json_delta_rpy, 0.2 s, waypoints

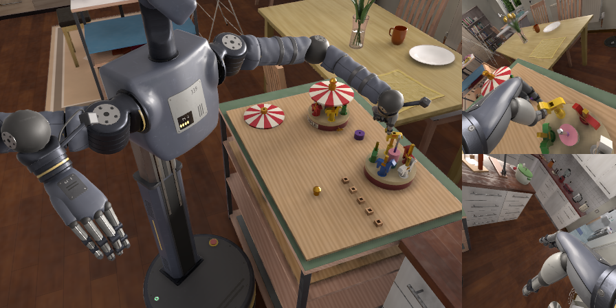R 304 -408 1329, 0 0 -100, 100 0 0, 96, tips 15 -12 123, 21 106 124, 4 106 125, -13 107 122, -28 104 102. L 500 582 1033, 13 11 -99, 50 -86 -3, 5, tips 15 -33 125, 16 -60 126, 7 -45 63, -10 -43 56, -22 -42 51. Base. Camera 796 -569 1903, -51 54 -67, 76 65 -5

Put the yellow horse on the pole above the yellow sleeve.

{"right": {"position": {"x": 0.2, "y": 0.1, "z": 0.0}}, "left": {"position": {"x": 0.1, "y": 0.0, "z": -15.1}, "grip": 0.00, "thumb": {"thumb_x": 0.8, "thumb_y": -11.3, "thumb_z": -3.1}, "index": {"index_x": 2.0, "index_y": 11.8, "index_z": -4.3}, "middle": {"middle_x": -0.1, "middle_y": 0.0, "middle_z": 0.8}, "ring": {"ring_x": -0.1, "ring_y": 0.2, "ring_z": -0.1}, "little": {"little_x": 0.4, "little_y": 0.4, "little_z": 0.5}}, "base": {"forward": 0.1, "left": 0.0, "turn_left": 0.0}}
